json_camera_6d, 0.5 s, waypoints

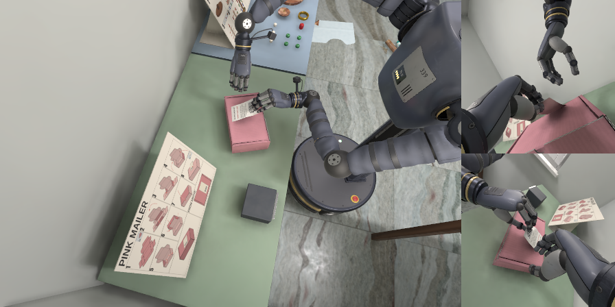R 54 -285 1007, -1 42 91, -9 90 -42, 31, tips 15 24 125, 21 70 125, 4 70 125, -12 71 122, -28 72 109. L 100 -200 996, -85 31 44, 52 26 81, 0, tips 15 -41 124, 21 -54 125, 4 -56 125, -12 -52 121, -27 -52 109. Base. Camera 973, 1 -39 -92
{"right": {"position": [0.054, -0.285, 1.007], "rotation": [0.996, 0.088, -0.031, -0.093, 0.904, -0.417], "gripper": 0.031, "thumb": [0.015, 0.024, 0.125], "index": [0.021, 0.070, 0.125], "middle": [0.004, 0.070, 0.125], "ring": [-0.012, 0.071, 0.122], "little": [-0.028, 0.072, 0.109]}, "left": {"position": [0.100, -0.200, 0.996], "rotation": [-0.133, -0.915, 0.381, 0.518, 0.264, 0.814], "gripper": 0.000, "thumb": [0.015, -0.041, 0.124], "index": [0.021, -0.054, 0.125], "middle": [0.004, -0.056, 0.125], "ring": [-0.012, -0.052, 0.121], "little": [-0.027, -0.052, 0.109]}, "base": [0.000, 0.000, 0.000]}

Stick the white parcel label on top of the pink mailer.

{"right": {"position": [0.055, -0.190, 1.016], "rotation": [0.999, -0.029, 0.018, 0.034, 0.908, -0.417], "gripper": 0.031, "thumb": [0.015, 0.023, 0.125], "index": [0.021, 0.070, 0.125], "middle": [0.004, 0.070, 0.125], "ring": [-0.012, 0.071, 0.122], "little": [-0.028, 0.072, 0.109]}, "left": {"position": [0.112, -0.189, 1.027], "rotation": [-0.133, -0.915, 0.381, 0.520, 0.263, 0.813], "gripper": 0.000, "thumb": [0.015, -0.043, 0.123], "index": [0.021, -0.053, 0.125], "middle": [0.004, -0.056, 0.125], "ring": [-0.012, -0.052, 0.121], "little": [-0.027, -0.052, 0.109]}, "base": [0.000, 0.000, 0.000]}
